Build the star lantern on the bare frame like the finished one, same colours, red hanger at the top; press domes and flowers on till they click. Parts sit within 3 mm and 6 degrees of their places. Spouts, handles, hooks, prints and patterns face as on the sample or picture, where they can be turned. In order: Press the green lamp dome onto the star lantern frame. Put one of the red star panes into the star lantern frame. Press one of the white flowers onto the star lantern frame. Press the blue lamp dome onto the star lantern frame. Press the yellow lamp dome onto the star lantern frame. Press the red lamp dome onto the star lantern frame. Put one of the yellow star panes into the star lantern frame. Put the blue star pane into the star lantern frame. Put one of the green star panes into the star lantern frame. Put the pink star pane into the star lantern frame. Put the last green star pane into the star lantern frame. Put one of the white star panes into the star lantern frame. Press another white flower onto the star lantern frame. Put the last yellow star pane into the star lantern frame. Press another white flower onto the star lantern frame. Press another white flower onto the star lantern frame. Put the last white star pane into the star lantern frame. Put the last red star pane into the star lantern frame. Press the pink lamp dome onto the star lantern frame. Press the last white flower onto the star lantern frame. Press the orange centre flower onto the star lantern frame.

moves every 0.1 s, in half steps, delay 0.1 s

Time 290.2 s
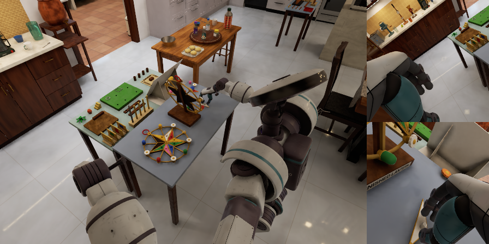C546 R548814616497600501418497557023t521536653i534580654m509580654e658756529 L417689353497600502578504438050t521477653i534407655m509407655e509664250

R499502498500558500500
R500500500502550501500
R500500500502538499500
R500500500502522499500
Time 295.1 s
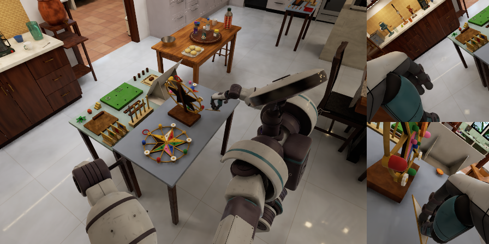C546 R565794570495600505425494566001t521547653i534568655m509569654e695750511 L417689353497600502578504438050t521477653i534407655m509407655e509664250

R505522384498478501500
R486530387500478500500
R466530393501478502500
R444528404498478501500
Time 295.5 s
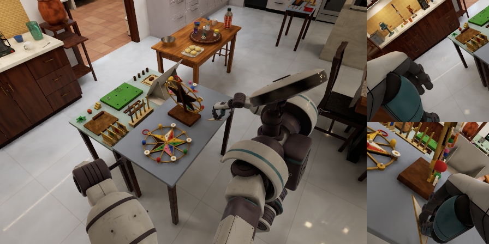C546 R563799547494600505416493554001t521547653i534568655m509569654e700752503 L417689353497600502578504438050t521477653i534407655m509407655e509664250

R426520418498478501500
R409514431498480499500
R401510440498480499500
R393504448498482499500
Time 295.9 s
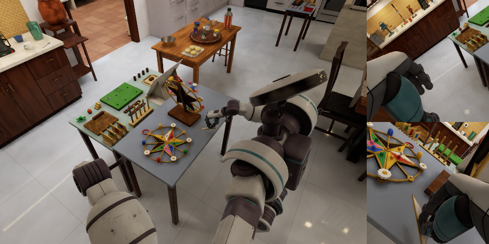C546 R546803531495600503409494542001t521547653i534568655m509569654e686762507 L417689353497600502578504438050t521477653i534407655m509407655e509664250

R392502453498482499500
R389500458498482501500
R389498464498482501500
R388498466498482501500
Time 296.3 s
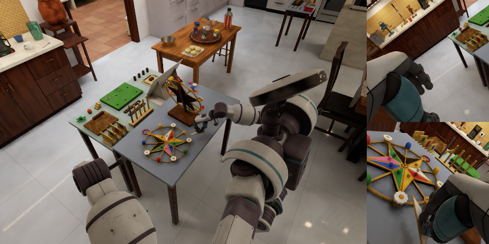C546 R524803522495600501405495530001t521547653i534568655m509569654e664772510 L417689353497600502578504438050t521477653i534407655m509407655e509664250

R387498469500482500500
R385500469500482500500
R385500471500482500500m499497499
R386500473500480500500
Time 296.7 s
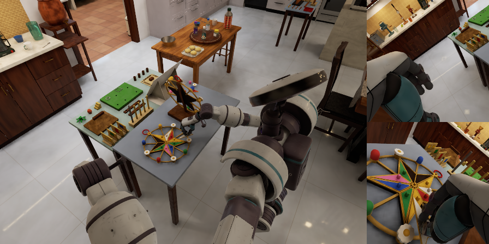C546 R500803515496600501402496517001t521547653i534568655m509569654e639777512 L417689353497600502578504438050t521477653i534407655m509407655e509664250

R386502473500480500500m499496498
R386502473498480501500
R386506473498480501500
R387510477501480502500
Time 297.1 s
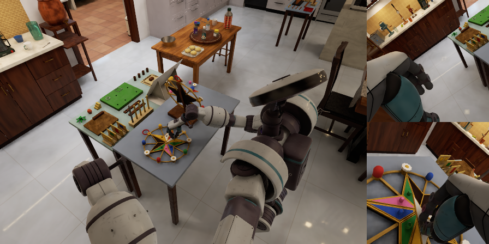C546 R477804510497600499400497502000t521548653i534568655m508568654e614776512 L417689353497600502578504438050t521477653i534407655m509407655e509664250

R389514477501482502500
R406520480501484502500
R427526486501488502500
R460532493501494502500
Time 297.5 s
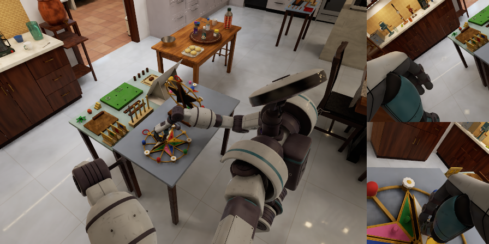C546 R457808505498600500400497490000t521548653i534568655m508568654e595774510 L416689353497600502578504438050t521477653i534407655m509407655e509664250

R485528498
R500520500
hold
hold
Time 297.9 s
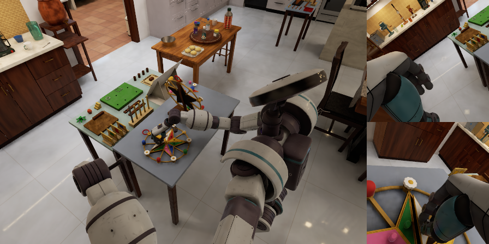C546 R455811505497600500401497490000t521548653i534568655m508568654e594775508 L417689353497600502578504438050t521477653i534407655m509407655e509664250

hold
hold
R500502500501500496500
R500504500502500491500
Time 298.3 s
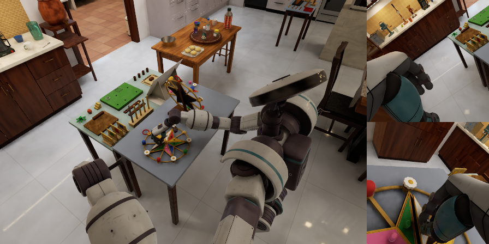C546 R455812505498600500401498490000t521548653i534568655m508568654e594774508 L417689353497600502578504438050t521477653i534407655m509407655e509664250

R499506498502500493500
R499508498
R496508495502500499500
R494502493
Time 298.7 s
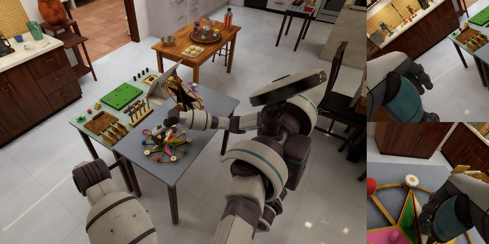C546 R455813504501600501401501490000t521548653i534568655m508568654e592774508 L417689353497600502578504438050t521477653i534407655m509407655e509664250

R491502492
R494502493498500501500
R497506497497500503500
R503508503495500506500
